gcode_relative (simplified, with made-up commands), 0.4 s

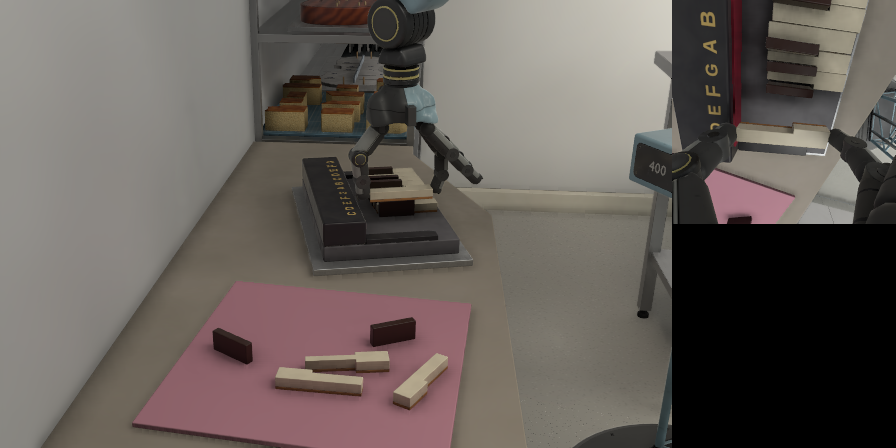R 486 -321 117, -2 1 -100, -98 20 2, 106, tips 0 -67 176, 30 126 155, 0 63 179, -30 123 158. Base. Camera 1117 880 610, -36 -85 -39, -92 39 0

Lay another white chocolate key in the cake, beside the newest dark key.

G91 G1 X-26.0 Y-19.3 Z-8.2 A0.0 B0.0 C0.0 S91.9
